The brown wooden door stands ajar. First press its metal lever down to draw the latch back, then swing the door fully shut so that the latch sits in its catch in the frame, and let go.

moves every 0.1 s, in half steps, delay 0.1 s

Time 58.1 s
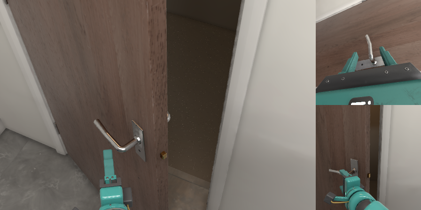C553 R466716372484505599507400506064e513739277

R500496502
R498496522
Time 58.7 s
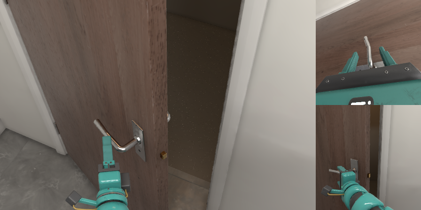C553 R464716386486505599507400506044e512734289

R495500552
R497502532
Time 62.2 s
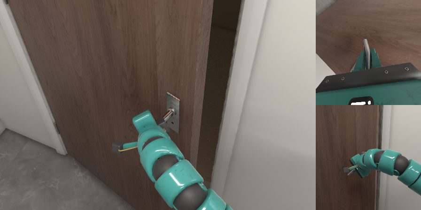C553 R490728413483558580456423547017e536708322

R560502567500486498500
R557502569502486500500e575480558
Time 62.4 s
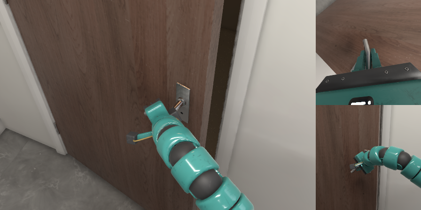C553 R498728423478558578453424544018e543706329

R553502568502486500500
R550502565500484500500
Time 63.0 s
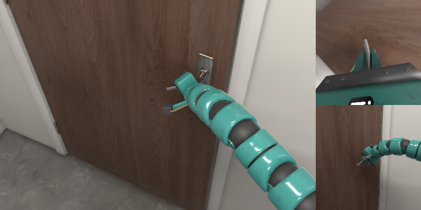C553 R511728443468558575447424536017e560688346

R513498517500494502500
R512498514
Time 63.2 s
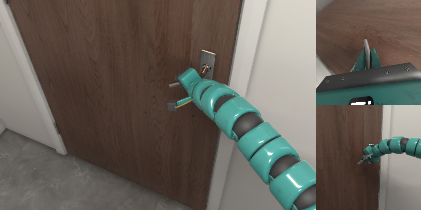C553 R513728445466558574446424536017e560687348

R509498508500498502500
hold
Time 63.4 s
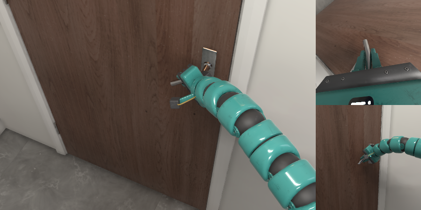C553 R513728445466558574447423536017e560688348

hold
hold
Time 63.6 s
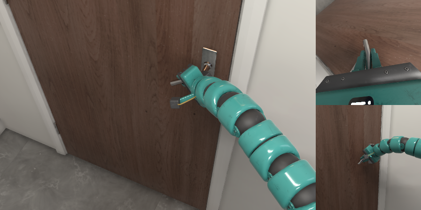C553 R513728445466558574447423535017e560688348

R501492504506498513500
R497484506512498526500
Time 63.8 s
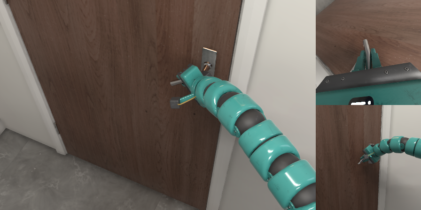C553 R512727446462554575451419533017e562689348

R497480508517500533500
R495476507518500538500
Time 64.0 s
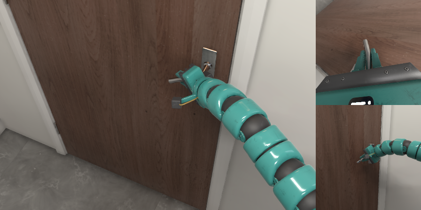C553 R511726446458548577458414530018e565698347

R493474507520500540500
R495474505518500538500
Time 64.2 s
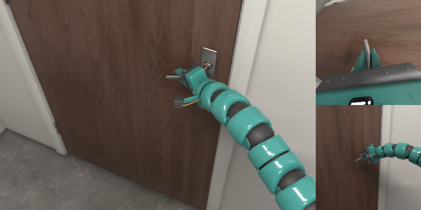C553 R510723446452537580470408525017e567705346

R495474505518500538500
R497474504520500540500
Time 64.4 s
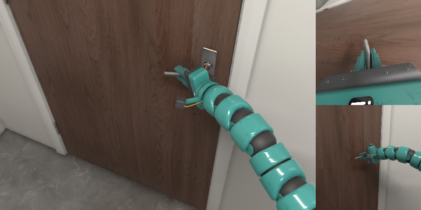C553 R509720447447521582487402517017e569710345

R502476502516500535500
R504480501513500529500
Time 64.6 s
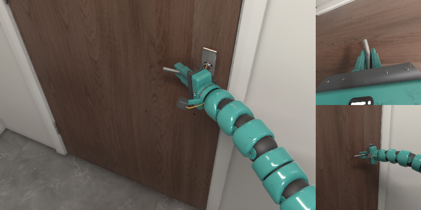C553 R509718447445513583495401513017e571713345

R496488489509502520500e484560485
R491494482506504511500e477554478
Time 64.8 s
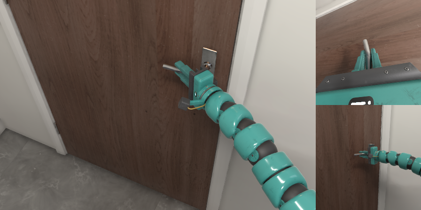C553 R509717447445508583502401511018e570718344

R493496485e484528485
Re493514491
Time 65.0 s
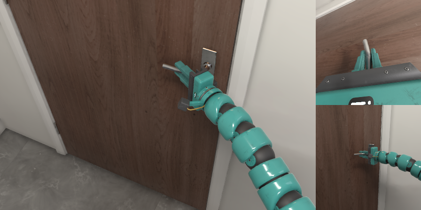C553 R509717447446507584503401510018e568720343

hold
R494496485
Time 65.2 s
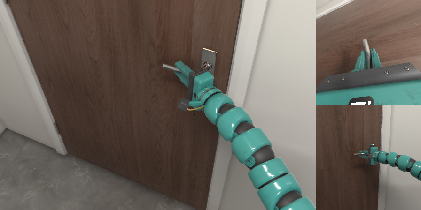C553 R509717447446507584503401510018e568720343

R494496487504500503518
R495496493504498503500
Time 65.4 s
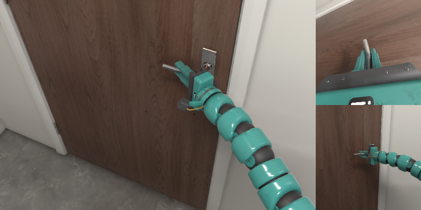C553 R509717447446507584503401511018e568720343

R500496500504498503529
R502496498504498503500
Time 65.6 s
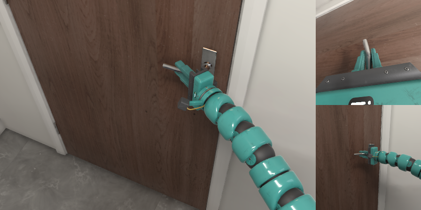C553 R509717447445507583502401510026e569717344

hold
R501494494
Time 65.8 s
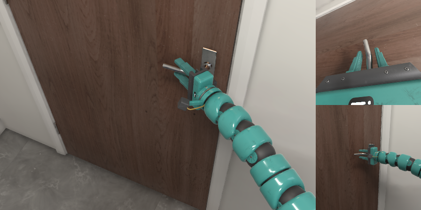C553 R509717448445506583503400509047e570717344

R500494488502498502500
R505494470e501534480
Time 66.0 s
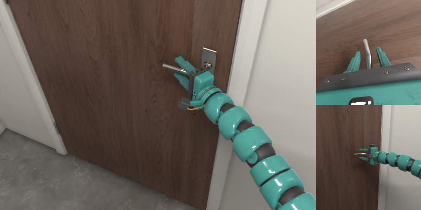C553 R509717447444506583503400509047e570718344

R512492451502500500509e497556461
R519490434e494562442
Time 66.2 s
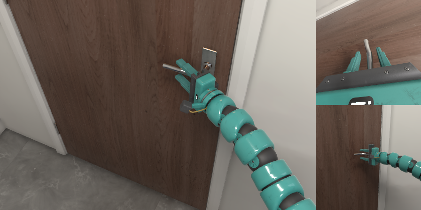C553 R511716442445506583503400509056e569725339

R523492423502500500515e493552432
R526488419e489536425
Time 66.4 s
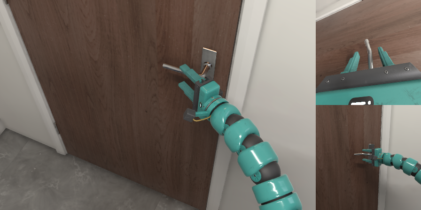C553 R514716432445506583503400509071e568731332

R528486420
R527488424
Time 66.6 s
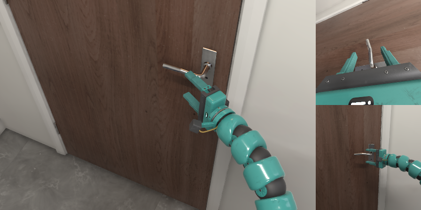C553 R518715423445506583504400509071e566734323

R523492435
R516492452
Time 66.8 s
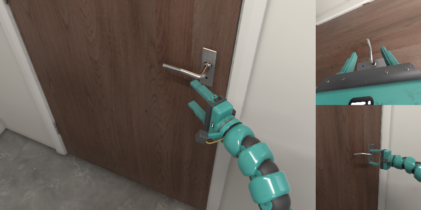C553 R520714418445505583504400509071e563737316

R506496477
R499498494500502500500
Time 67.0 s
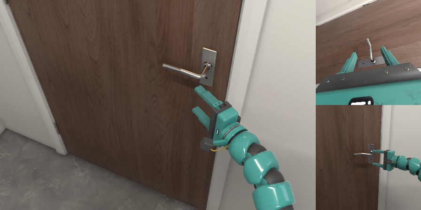C553 R521714416445505583504400509071e561738314

hold
hold
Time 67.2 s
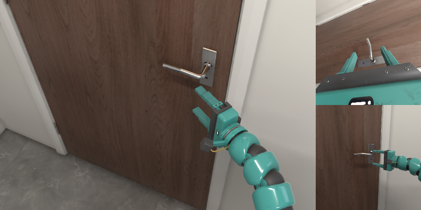C553 R521714416445505583504400509071e561738313

hold
hold
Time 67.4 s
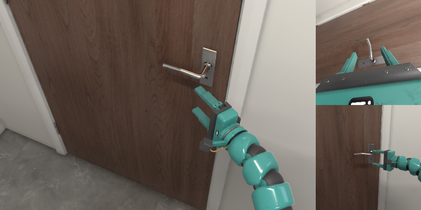C553 R521714416445505583504400509071e561738313

hold
hold
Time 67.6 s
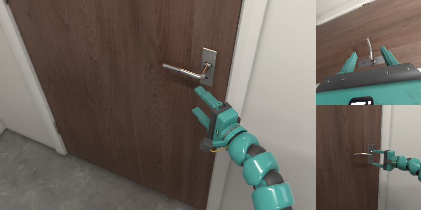C553 R521714416445505583504400509071e561738313

hold
hold
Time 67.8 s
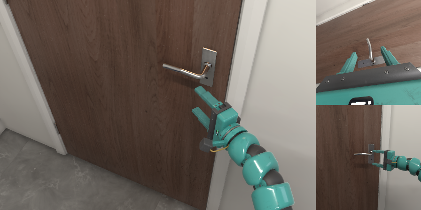C553 R521714416445505583504400509071e561738313

hold
hold
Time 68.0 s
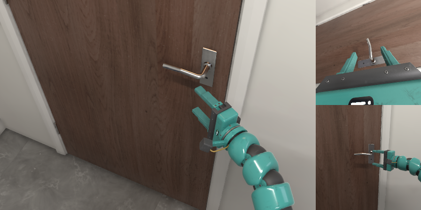C553 R521714416445505583504400509071e561738313

done
